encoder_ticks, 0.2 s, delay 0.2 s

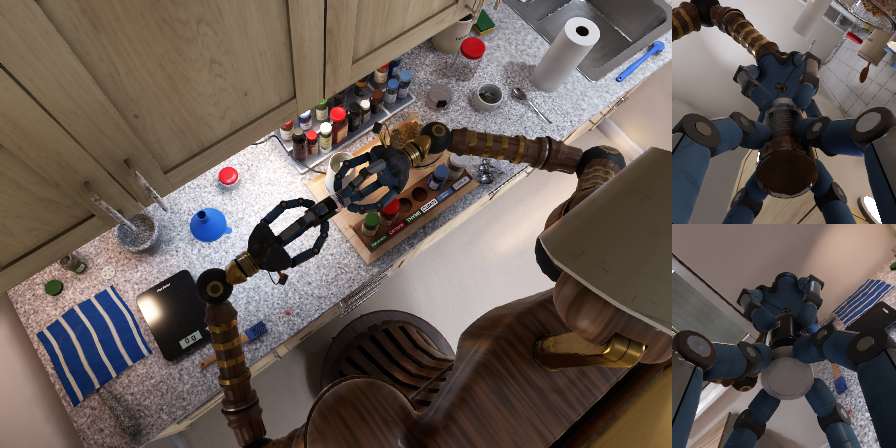R joints 83 60 -111 124 142 -44 93, 480 -56 334, 0 100 0, -2 0 -100, 36, tips 0 -26 177, 29 -5 178, 9 29 177, -25 7 177. L joints 93 29 -101 123 112 -68 -78, 481 35 330, 0 -100 0, 22 0 -97, 38, tips 0 27 178, 25 -4 178, -7 -30 179, -32 4 180. Torso joints 523. Base. Camera 173 246 1333, 25 -22 -94, -59 -80 3
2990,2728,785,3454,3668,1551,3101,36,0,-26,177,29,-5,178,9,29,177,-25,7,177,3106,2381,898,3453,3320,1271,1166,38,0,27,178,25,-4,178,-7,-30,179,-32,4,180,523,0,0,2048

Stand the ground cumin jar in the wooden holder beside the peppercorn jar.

2988,2730,785,3453,3672,1547,3106,21,4,4,158,-8,6,155,-7,-16,144,9,-5,154,3104,2381,901,3453,3320,1268,1160,23,0,-3,160,-16,0,148,0,16,148,16,0,148,523,0,0,2048
